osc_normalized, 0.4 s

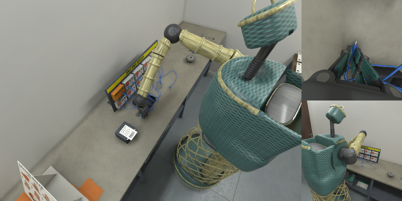R 529 264 831, 0 -9 -100, 100 -3 0, 10. Base. Camera 13 668 1912, 43 -41 -81, -72 -69 -4

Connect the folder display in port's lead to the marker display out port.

[0.002, 0.001, 0.501, 0.000, 0.000, 0.000, 1.00, 0.000, 0.000, 0.000]
